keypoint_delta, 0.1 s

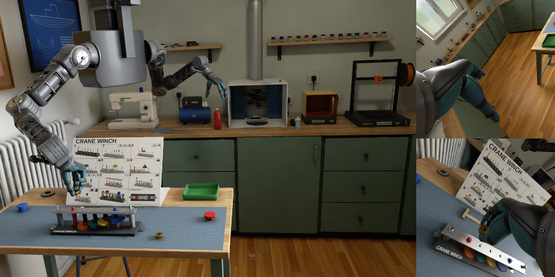R -517 508 1142, 0 100 0, 13 0 99, 20, tips 15 28 124, 24 62 125, 6 64 125, -10 43 56. L 26 306 1926, 0 100 0, -81 0 59, 96, tips 15 12 123, 21 -106 124, 4 -106 125, -13 -107 122. Base. Camera 660, -1 28 96, 100 5 0

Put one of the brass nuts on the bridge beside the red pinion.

R456507494505500514494500485t502517495i499491497m500492497r500500500 L500500500 B500500500
